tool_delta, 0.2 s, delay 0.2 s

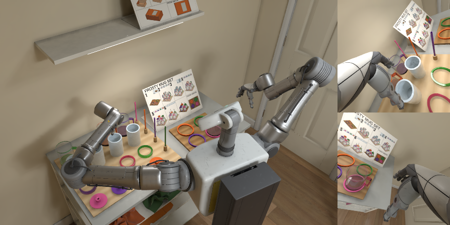R 470 1050 1361, 0 100 0, -42 0 91, 104, tips 9 -10 133, 25 112 135, 7 113 135, -11 113 131. L -292 1090 1179, 0 100 2, -4 2 -100, 104, tips 9 11 133, 25 -112 135, 7 -113 135, -11 -43 71. Base. Camera 1320, 0 64 76, 100 -1 0

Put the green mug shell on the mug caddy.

L402531505500500498500t500500500i500500500m500500500r500501500 B500500500
